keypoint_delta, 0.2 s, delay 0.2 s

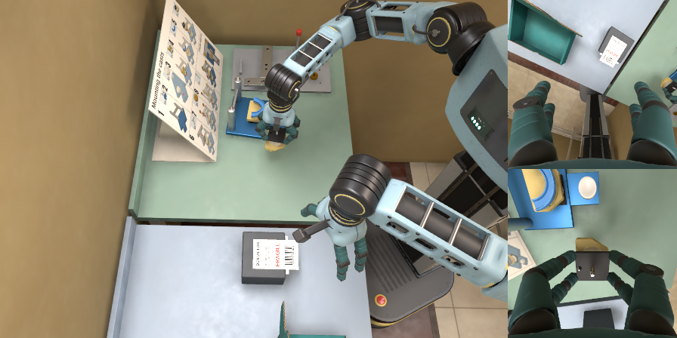R 85 1019 657, 0 100 0, 98 0 -20, 42, tips 19 -29 131, 19 30 131, -19 29 131, -19 -29 131. L 158 754 259, 0 100 0, -43 0 90, 112, tips 19 66 131, 19 -66 131, -19 -66 131, -19 66 131. Camera 1139, 2 88 47, 100 -2 0

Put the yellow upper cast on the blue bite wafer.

R458461601514500497485500506t500514497i500477493m500478493r500522493 L500500500500500501500500501
